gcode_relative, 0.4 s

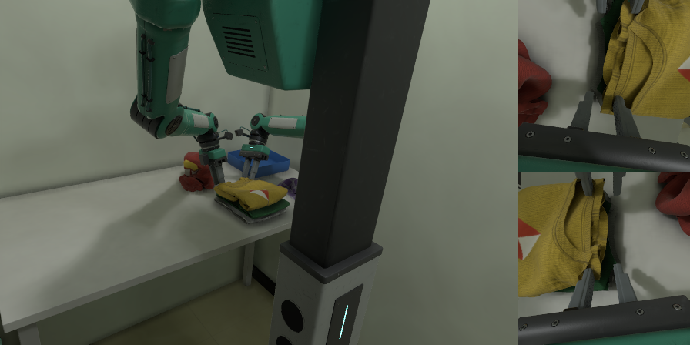R 481 -252 64, -28 45 -85, 96 13 -25, 29. L 484 -126 68, -26 -16 -95, -97 5 25, 29. Base. Camera -491 524 603, 70 -60 -38, -62 -78 9

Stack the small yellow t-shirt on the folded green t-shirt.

T1 G91 G1 X23.7 Y-1.8 Z3.2 A0.3 B-5.4 C-2.6 S28.9
T2 G91 G1 X24.1 Y1.5 Z3.1 A-0.4 B-5.4 C1.0 S29.2
